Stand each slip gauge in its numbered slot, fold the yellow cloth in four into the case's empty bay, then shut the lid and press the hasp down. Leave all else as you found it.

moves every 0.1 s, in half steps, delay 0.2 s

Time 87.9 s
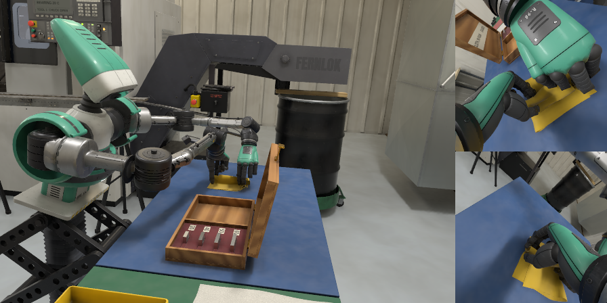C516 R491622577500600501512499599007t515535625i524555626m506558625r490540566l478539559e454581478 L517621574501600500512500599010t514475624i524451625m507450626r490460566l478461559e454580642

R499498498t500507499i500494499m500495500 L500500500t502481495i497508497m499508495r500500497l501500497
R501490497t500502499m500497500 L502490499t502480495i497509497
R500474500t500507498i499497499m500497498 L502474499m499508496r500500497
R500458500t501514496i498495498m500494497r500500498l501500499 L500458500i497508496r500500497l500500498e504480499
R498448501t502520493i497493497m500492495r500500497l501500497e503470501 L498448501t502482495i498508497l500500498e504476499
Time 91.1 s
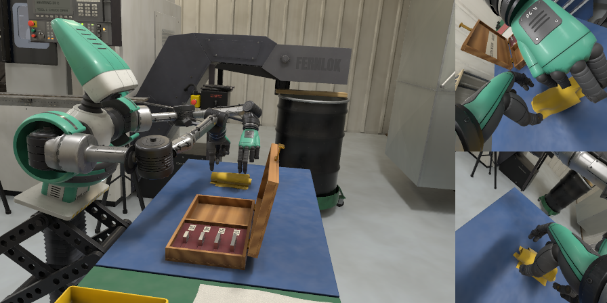C516 R491607577500600500512500599066t515506624i524587625m507587626r490540565l478539560e454573479 L518605574500600500512500599067t515494624i524412625m506412625r490460566l478461560e455574641

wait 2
L498498501
hold
L499500498
R499516498 L499516498
R499538498 L499538498
R500552500 L498552501
R500552500 L498552501
R500542500 L499542498
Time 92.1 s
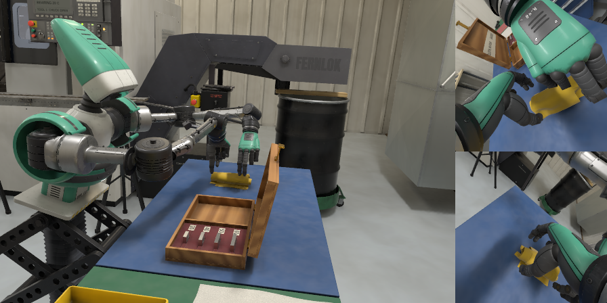C516 R491612577500600500512500599067t515506624i524587625m507587626r490540566l478539560e454577479 L517611574500600500512500599067t515494624i524412625m506412625r490460566l478461560e454577642

R497530499 L499530498
R497522499501500497500 L497522499
R500518500 L498520501
R500512500500500500500 L500512500
hold
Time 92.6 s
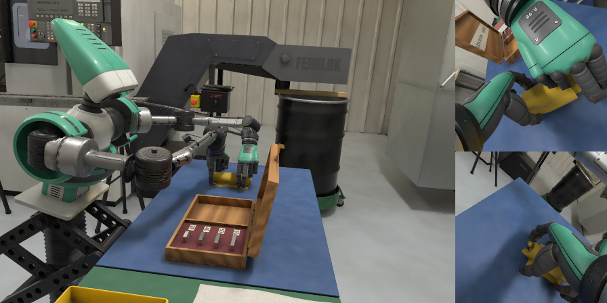C516 R491622577501600500512500599067t515506624i524587625m507587626r490540566l478539560e454581478 L517621574500600500512500599067t515494624i524412625m506412625r490460566l478461560e454581642

hold
R500504500t500505500i500495500m500496500 L501504502501500502500t500494500i500504500m500504500
Rt500506500m500495500 Li500505500m500505500
Ri500495500 L500504500t500494500i500505500
Rt500505500i500495500m500495500 Lt500495500i500505500m500505500
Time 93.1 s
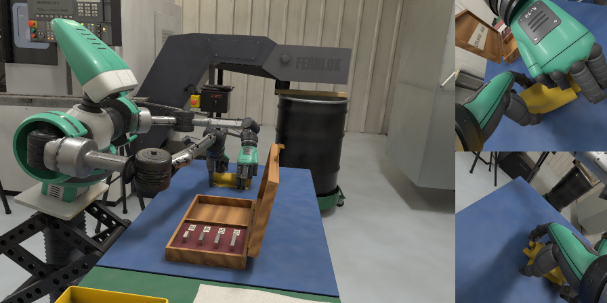C516 R491623577501600501512499599064t515507624i524585625m506586625r490540566l478539560e454582478 L517621574500600499512501599063t515491624i524414625m506413625r490460566l478461560e454581642

Rt500505500i500495500m500495500 Lt500495500i500505500m500505500
Rt500505500i500495500m500495500 Li500505500m500505500
Rt500505500i500495500m500495500 Lt500496500i500505500m500505500
Rt500505500i500495500m500495500 Lt500496500i500505500m500505500
Rt500505500i500495500m500495500 Lt500496500i500505500m500505500
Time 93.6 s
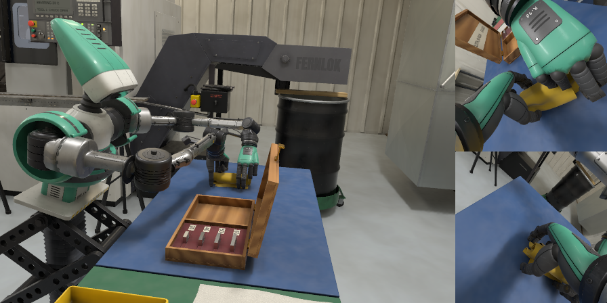C516 R491623577501600500512500599053t515512624i524579625m506579625r490540566l478539560e454582478 L517621574500600500512500599051t515486624i524419625m506421625r490460566l478461560e454581642

Rt500505500i500495500m500495500 Lt500496500i500505500m500505500
Rt500505500i500495500m500495500 Lt500496500i499505500m500504500
Rt500505500i500495500m500495500 Lt500496500i499505500m500504500
Rt500505500i500494500m500495500 Lt500496500i500506500m500504500
Rt500505500i500494500m500495500 Lt500496500m500504500
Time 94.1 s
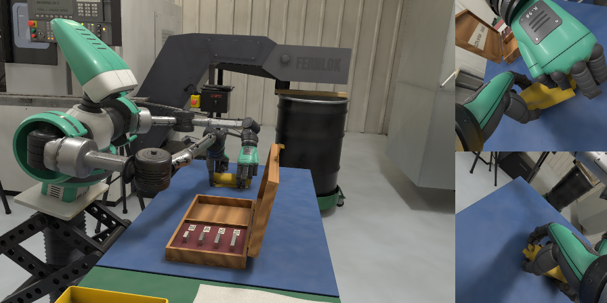C516 R491622577500600500512500599042t515516624i524573626m506571625r490540566l478539560e454581478 L517621574500600500512500599041t515482624i524424626m506428625r490460566l478461560e454581642

Rt500505500i500494500m500495500 Lt500496500i500506500m500505500
Rt500505500i500494500m500495500 Lt500496500i500506500m500504500
Rt500506500i500494500m500495500 Lt500495500i500506500m500505500
Rt500506500i499493500m500495500 Lt500495500i500507499m500505500
Rt500506500i499493500m500495500 Lt500495500i499507499m500505500
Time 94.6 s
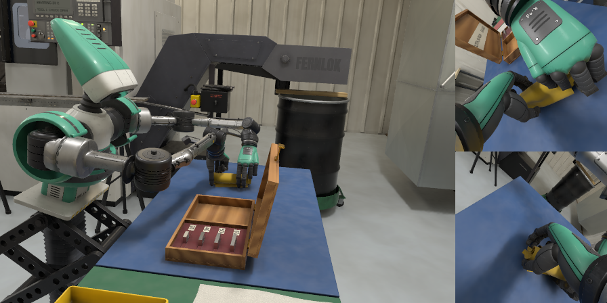C516 R491622577501600500512500599030t515520625i524566626m506563625r490540566l478539560e454581478 L517621574500600499512501599030t515477624i524430626m506434625r490460566l478461560e454581642

Rt500507500i500493499m500495500 Lt500495500i499506500m500505500
Rt500507500i500492499m500495500 Lt500495500i500504500m500505500
Rt500507500i500493500m500495500 Lt500494500i500505500m500505500
Rt500508499i500495500m500495500 Lt500493500i500506500m500505500
Rt500508500i500494500m500495500 L500504500t500492500m500506500
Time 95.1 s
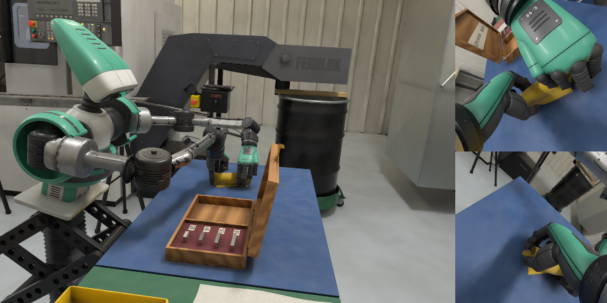C516 R491622577501600500512500599014t515527625i524556625m506556625r490540566l478539560e454581478 L517621574500600500512500599019t515473625i524438625m506441626r490460566l478461560e454581642

R501500502t500508500i500494499m500494500 L500498500t500491499i500506500m500506499
R500490500t500508500i500495499m500494500 L500490500t500490499i500506500m500507499e501490502
R500472500t500509499e502482499 L502472499t500491499i500507500m500507499e501484502
R500456500t500510499e502474499 L502456499t500497499i500507499m500507499e502482499
R500448500t500510497i499496499m499495497e501474502 L500448500t500494498m500504498
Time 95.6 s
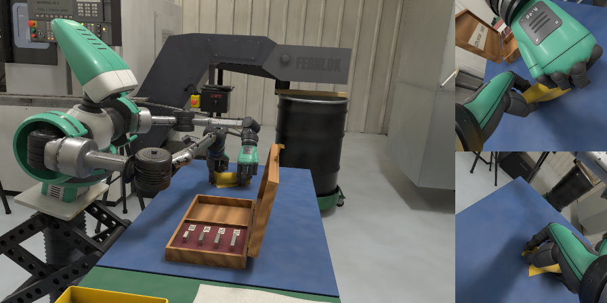C516 R491621577500600500512500599001t515534626i524549625m507550627r490540566l478539560e454580478 L517620574500600500512500599006t515467625i524445626m506447627r490460566l478461560e454579642

R498448501t501516495i497494498m499491495r500500498l501500498e501476504 L498448501t501486496i498507497m499507496r500500499l501500499
R500458500t502522492i496491496m498488493r500500497 L500456500t502479494i497508497m499509495r500500497l501500497
R500472500t502523492l501500497 L500472500t502476492i497510496m499511494
R500486500r500500497 L500486500i497510496r500500497
Rr500500497l501500497 Lt502477493r500500497l501500498
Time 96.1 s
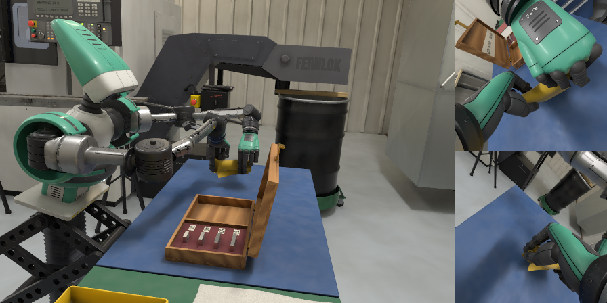C516 R491608577501600500512500599000t514536626i523547624m505550627r490540564l479539558e454574479 L517607574500600500512500599004t515467625i524448626m507448627r490460564l479461558e455575641

Lm496510495l501499498
Rr500500497l500500498 Lr500500497l501499498
R497496499l500500498 L499496498r500500497l500500498
R499480496r500501497l500500498 L499478496l500500498
R498458494l500501498 L500456494r500499497l500500498
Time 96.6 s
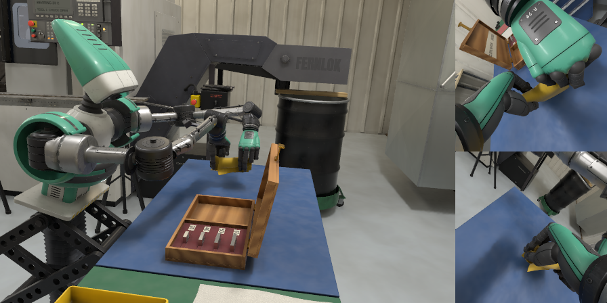C516 R491607577500600500512500599000t514536626i523547624m503548626r490540560l479539554e454574479 L517606574500600500512500599004t514467626i525448626m506448627r490460560l479460555e455575641

R497432491 L498432490l500499498
R496416484r499501499l500501499 L496416484
R495410470l500501499e493454488 L497410469r500499499l500499499e515460471
R495418451r500501499 L497418450r500499499l500499499e521458458
R496448425r500501499l500501499 L496448425e523472451
